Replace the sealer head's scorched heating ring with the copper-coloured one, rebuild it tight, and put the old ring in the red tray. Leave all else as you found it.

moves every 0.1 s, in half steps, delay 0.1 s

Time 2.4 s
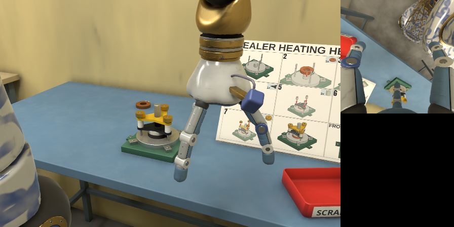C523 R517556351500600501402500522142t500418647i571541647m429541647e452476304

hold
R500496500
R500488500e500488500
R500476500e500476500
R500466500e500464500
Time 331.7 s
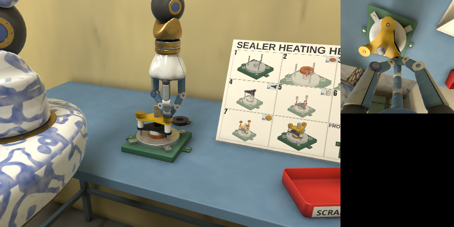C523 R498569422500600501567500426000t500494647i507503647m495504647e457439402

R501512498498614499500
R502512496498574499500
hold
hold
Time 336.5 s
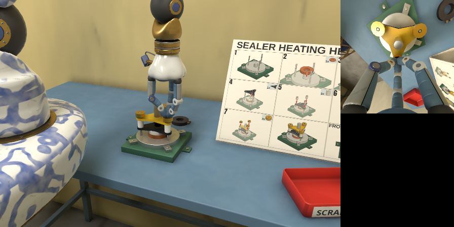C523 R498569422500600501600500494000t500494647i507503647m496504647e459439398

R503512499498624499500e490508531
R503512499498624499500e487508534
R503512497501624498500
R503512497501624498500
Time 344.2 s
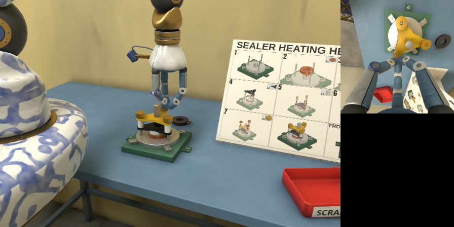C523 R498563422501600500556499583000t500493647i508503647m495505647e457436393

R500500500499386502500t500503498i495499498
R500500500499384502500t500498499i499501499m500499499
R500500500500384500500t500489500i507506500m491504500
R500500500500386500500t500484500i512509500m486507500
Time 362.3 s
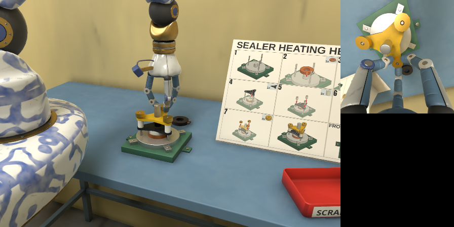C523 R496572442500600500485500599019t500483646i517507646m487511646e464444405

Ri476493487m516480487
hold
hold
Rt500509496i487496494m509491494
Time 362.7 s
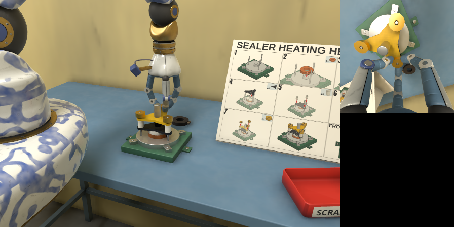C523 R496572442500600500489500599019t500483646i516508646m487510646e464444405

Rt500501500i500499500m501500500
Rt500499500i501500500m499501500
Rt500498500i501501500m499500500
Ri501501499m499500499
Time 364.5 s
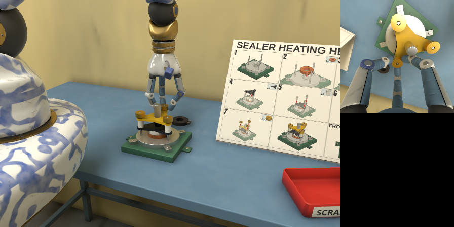C523 R495572442500600500407501536022t500481647i517510647m485510646e470445399

Rt500512494m515491491
R500498500500510500500
R502498501500526500500i486492492m514492492
R502498501500538500500
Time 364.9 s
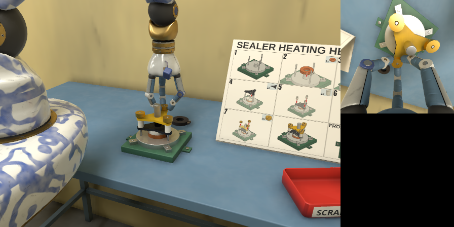C523 R495572442500600500410500545019t500482646i517508646m487510645e470445399

R500498500500542500500i485493492
R500498500500542500500
R501498498500542500500i482494491m511488492
R501498498500542500500t500513494i480494490m513485491
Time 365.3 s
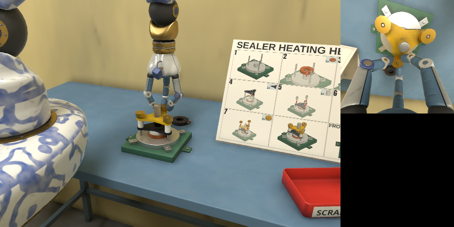C523 R496572442500600500426500567019t500482646i518506646m489513645e469445401

R498498499500542500500t500515492i477494488m514483489
R498498499500542500500i476494487m514481488
R498498499500542500500t500516492i475495488m513481489
R498498499500542500500i475496488m512480489
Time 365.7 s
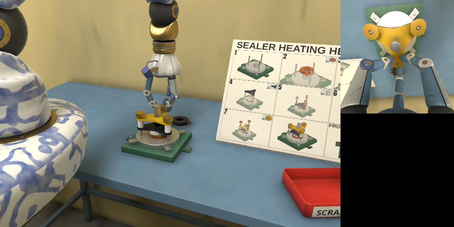C523 R496572442500600500453500588019t500482646i518505645m490513645e466445403

R498498499500542500500
R498498499500544500500m512479489
R498498499500542500500
R498498499500534500500i475498487m511477488
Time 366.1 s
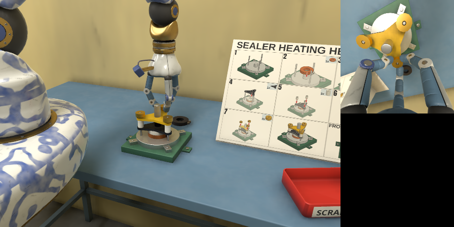C523 R496572442500600500481500598019t500482646i517505645m490513645e464444405

R500498500500518500500
hold
Rm510476488
hold
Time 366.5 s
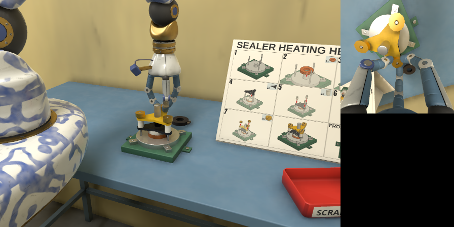C523 R496572442500600500488500599019t500482646i516506645m490513645e464444405

hold
hold
R499498497t501517491i476497488m510475488
hold
hold
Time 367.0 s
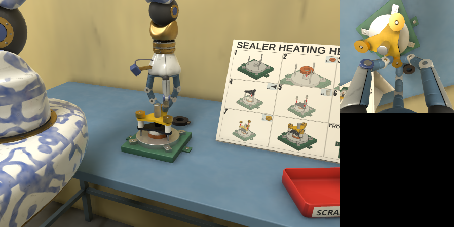C523 R496572442500600500488500599018t500482646i516508645m489512645e464444405

Rt500509496i488497495m506487494
Rt500500501i500499500m501500500
Rt500499500i501500500m500501500
Rt500498500i501500500m499500500
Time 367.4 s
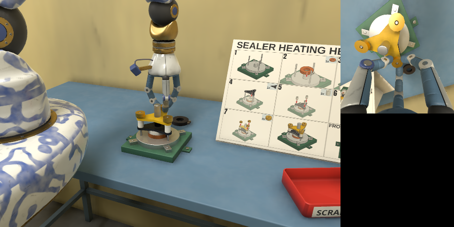C523 R495572442500600500488500599022t500481647i517508646m488514646e464444405

R500498500t500499499i501500499m499499499
hold
Rm499498499
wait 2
R500478500
R498456499500498500500m500498500
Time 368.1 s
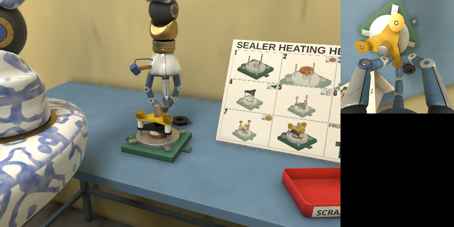C523 R495572442500600500489500599024t500479646i518508645m486514645e463443404

R494444495500488500500m498499500
R485444489500474500500i500502501m497499501
R474462479500450500500t500499500m496499501
R462484472499426502500t500499501i501502501
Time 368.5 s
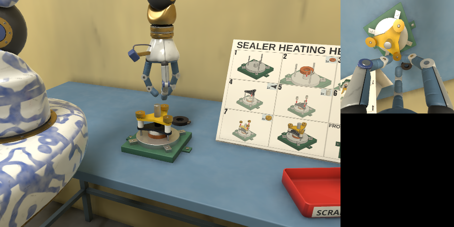C523 R493560441501600501475500597024t500479646i518509646m485512646e457437397

R456496467499412502500m497499501
R454500466499410502500
R457502469500418500500
R461506474500428500500
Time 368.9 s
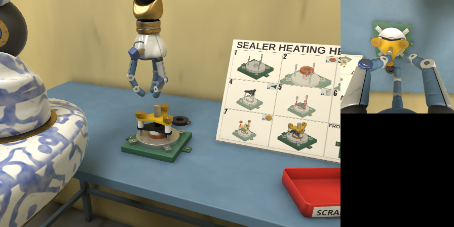C523 R485559434500600500428500569027t500478647i519510646m482511646e454435392

R475516482499452502500
R489524491499476502500
R497520497
hold
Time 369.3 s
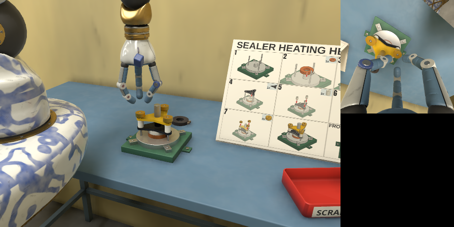C523 R480563430500600500407500537027t500478647i519510646m481511647e454434390

hold
hold
hold
hold
R500516500
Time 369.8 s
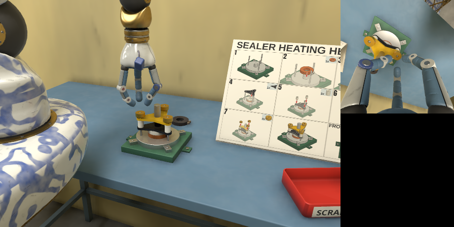C523 R479563430500600500407500537027t500478647i519510646m481511647e454434390

R500534500498498499500
R502542501
R500536500
R500520500
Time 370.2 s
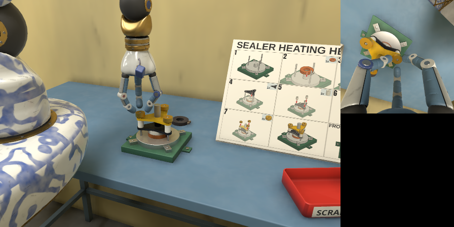C523 R480570430500600499407500536027t500478647i519510646m481511647e459438395

R500506500
hold
Rt500503500i498499500m502499500
Rt500505500i496498501m504498500
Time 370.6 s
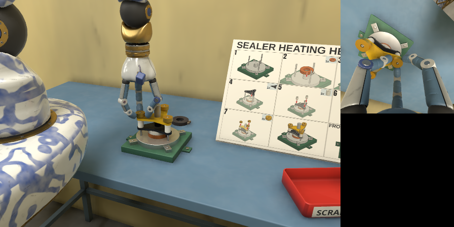C523 R480572430500600499407501536027t500478647i519510646m481511647e460438396

Rt500505500i496498500
Ri500501500m504497500
Rt500504498i495497497m505497498
Rt500511494i486492492m513492492
Rt500514493i482489490m516490490
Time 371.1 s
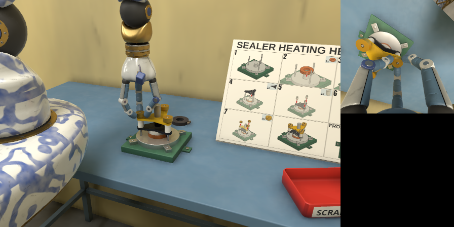C523 R480572430500600499407501536021t500482647i517510646m485509647e460438396

Ri483490491
R501500498500504500500
R500498500500518500500i485490492
R500498500500532500500
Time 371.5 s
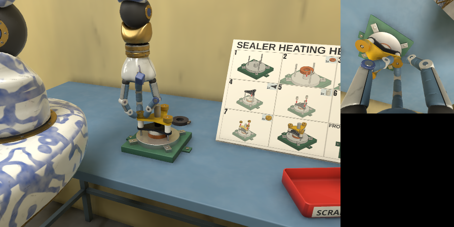C523 R480572430500600499408501539019t500483646i516509646m485509646e460438396

R500500500500540500500
R499498497501542498500m513489492
R499498497501542498500i483492492
R498500499500542500500i482492491m514488491
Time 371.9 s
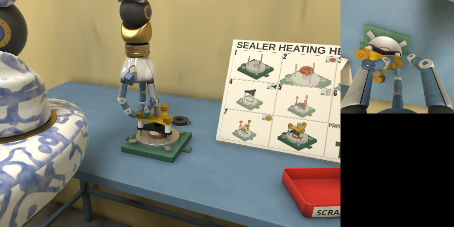C523 R480572430501600500425501567019t500483646i517508646m486510646e458438398

R500500500500542500500t500516492i480491489m516486489
R500498500500542500500t500517491i478489487m518485487
R498498499500542500500t500518490i477489486m519484486
R499500497500542500500
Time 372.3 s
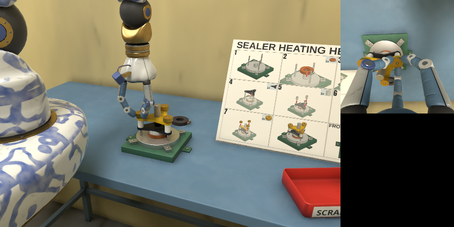C523 R480572430501600500449501586019t500483646i517508646m486510646e456438399

R498498499500542500500m518484487
R498498499500542500500
R498498499500542500500
R498498499500540500500
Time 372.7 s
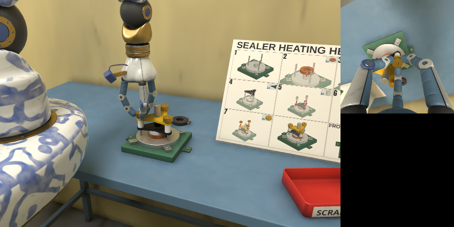C523 R480572430500600500478500597019t500483646i517507646m487510646e455438401

R498498499500524500500i476491487m517482487
R498498499500510500500
Ri475493487
hold
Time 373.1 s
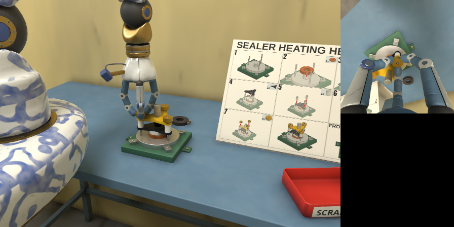C523 R480572430500600500489500599019t500483646i517507646m486509646e454438401

Rt500514494i481493491m514488491
Rt500504498i493498497m506498497
Rt500499500i501500500m501503500
Rt500498500m500504500
Rt500498500i501501500m499503500
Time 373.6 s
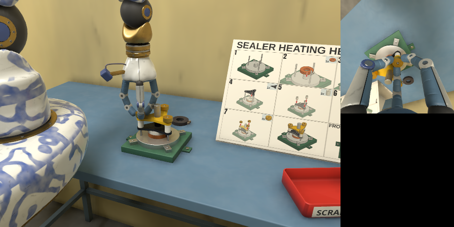C523 R480572430500600500489500599022t500482646i519507647m485509646e454438401

Rt500498500i501501500
Rm500502500
hold
R500500500500494500500
R500500500500464500500
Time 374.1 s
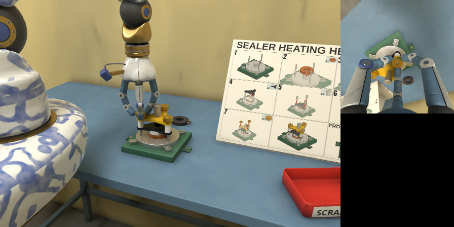C523 R480572430500600500488500599026t500479647i520508647m483512646e454438401

R500500500500428500500
R500500500500402500500
R500500500499392502500m499500500
R500500500499398502500t500499500i499502500m498499500
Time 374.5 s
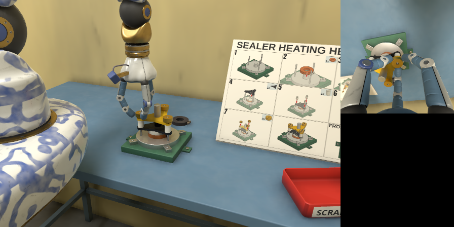C523 R480572430501600500437501578026t500479647i520508647m484512646e458438398

R500500500500414500500t500503500i496501500m501497500
R500498500500448500500t500505500i494500500m503497500
R500498500500482500500
Rt500501499i498499499m501499499
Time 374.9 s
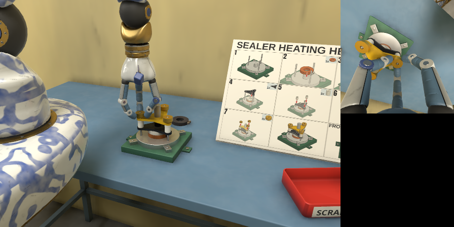C523 R480572430501600499407501537023t500481647i517510647m483510647e460438396

Rt500507496i490494494m509494495
Rt500514493i482489489m518490490
R500500500500504500500t500518491i477486485m522487486
R500498500500518500500i478487486
R500498500500532500500t500514493i482488489m517489489
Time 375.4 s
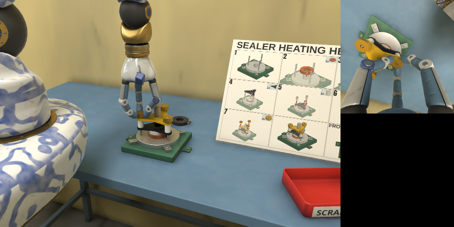C523 R480572430501600499408501539019t500483646i515509646m485509646e460438396

R500498500500540500500t500511495i486491492m513491492
R501498498500542500500i485492492
R501498498500542500500t500513493i481492490m513487491
R499498497500542500500t500515492i478492488m515485489
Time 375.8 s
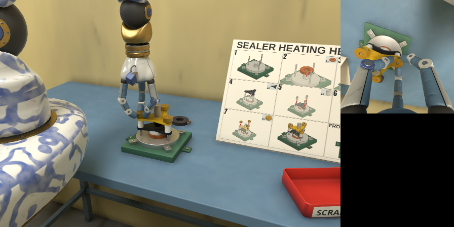C523 R480572430500600499423501563020t500483646i518506646m487512645e458438398

R498498499500542500500t500517491i475492486m516482488
R498498499500544500500i474493486
R498498499500544500500i474494486m515482488
R496498498500542500500i473495486
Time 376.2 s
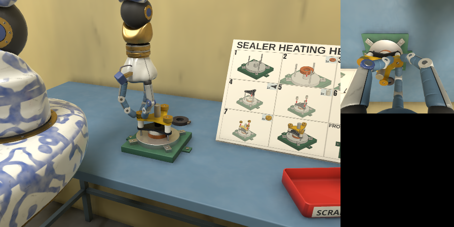C523 R480572430500600500446500584019t500483646i519505646m488510645e457438399

R496498498500542500500
R496498498500544500500
R497498501500544500500i472496486m515483489
R499498502501540498500i474498487m516481488
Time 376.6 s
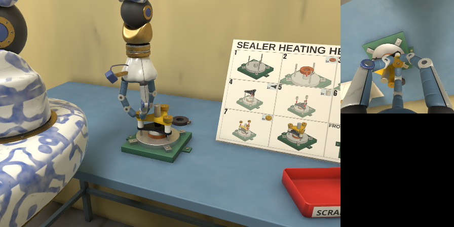C523 R480572430500600500474500596018t500484646i517503646m486511645e455438400

R501498503500526500500i474500487m516480487
R502498501500510500500i474502488m515479487
Ri474503488m515478487
Rt501516492i473504487m514477487
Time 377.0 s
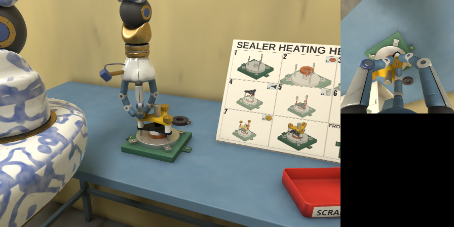C523 R480572430500600500488500599018t500484645i516502645m487512646e454438401

Rt500512494i479500490m514485490
Rt500504498i493500497m504494497
Rt500499500i501500500m499500500
Rt500499500i501501500m498500500
Rt500498500i500502500m498500500
Ri500502500m498500500
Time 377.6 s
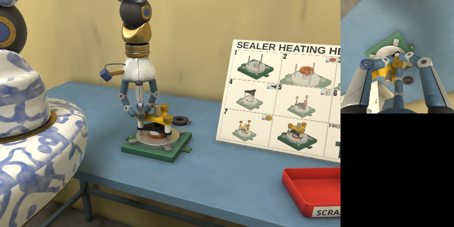C523 R480572430500600500489500599023t500481646i520502646m485513646e454438401

hold
Ri499502499
R500500500500494500500
R500500500500464500500
R500500500500430500500
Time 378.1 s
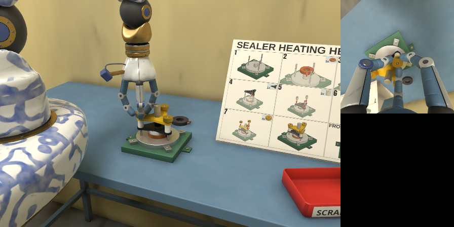C523 R480572430501600500478500598024t500480646i520504645m484513646e455438400

R500500500500404500500
R500500500499392502500
R500500500499396502500i499499500
R500500500500412500500t500501501i499506501m499496501
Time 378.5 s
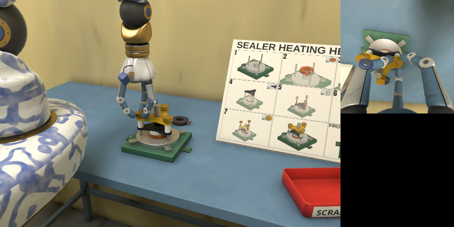C523 R480572430500600499418500557024t500480646i520505645m484513646e459438397

R500498500500448500500t500503501m501495501
R500498500500482500500t500504501
Rt500499500i501502501m504497500
Rt500504497i495498498m505496497
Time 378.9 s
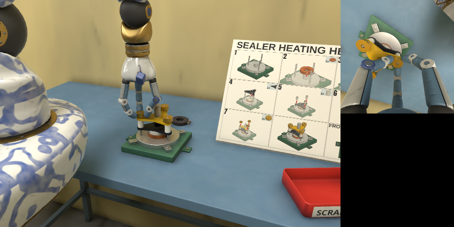C523 R480572430501600499407501536023t500481647i518511646m484510647e460438395

Rt500512494i487492494m514491492
R500500500500504500500t500515493i484491491m516490490
R500500500500518500500i486492493
R500500500500534500500t500513494
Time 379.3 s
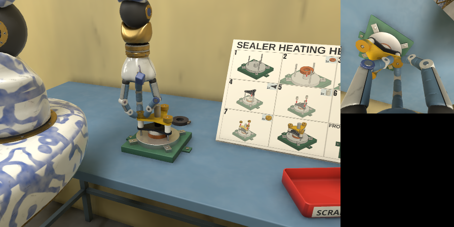C523 R480572430501600500409501541019t500483646i516509645m486510646e460438396

R500498500500540500500
R498498499500542500500i485495493m514489491
R498500499500542500500i483496492m513487491
R500500500500542500500t500514493i480496491m515484489
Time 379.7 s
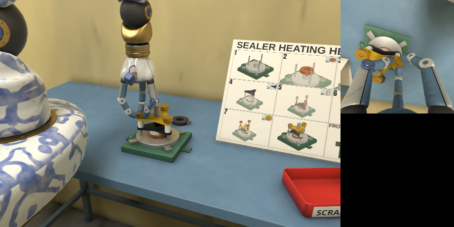C523 R480572430500600500425501567019t500483646i518506645m488512646e458438397

R500498500500542500500t500516492i478495489m516482487
R500498500500542500500t500517491i476496488m516480486
R498498499500542500500m515479487
R498498499500542500500i476497488m513478487
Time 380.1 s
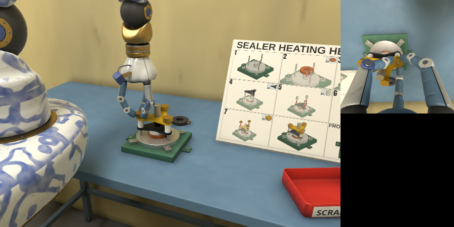C523 R480572430500600500449500586019t500483646i518505645m490514645e457438399

R498498499501542498500m512477487
R498498499501544498500i475498488m512476487
R498498499500544500500m511475487
R500498500500542500500
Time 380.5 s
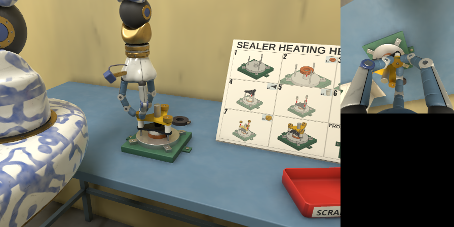C523 R480572430501600500477500597019t500483646i517506645m490514645e455438400

R500498500500526500500i476498488m510474487
R498498499500510500500
Rt501518491i476499489m509472487
hold
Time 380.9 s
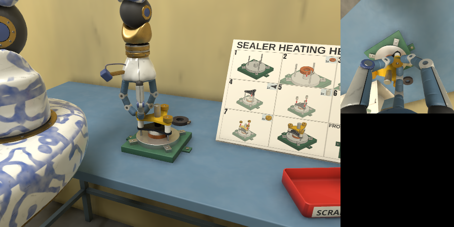C523 R480572430501600500487501599019t500482646i516507645m490513645e454438401

Rt501514493i484495492m510479490
Rt500505498i494499498m504494498
Rt500499500i501499500m500501500
Rt500499500i501500500m499501500
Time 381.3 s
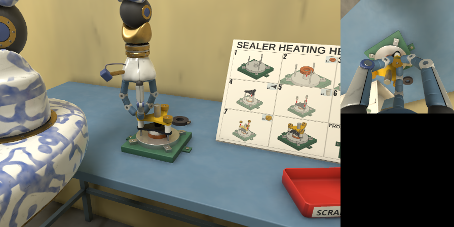C523 R480572430501600500488501599021t500481647i517508645m490514646e454438401

Rt500498500i502501500m498500500
Rm499499499
Rm499499499
Ri499499499
Ri498499500
hold
Rm500498500
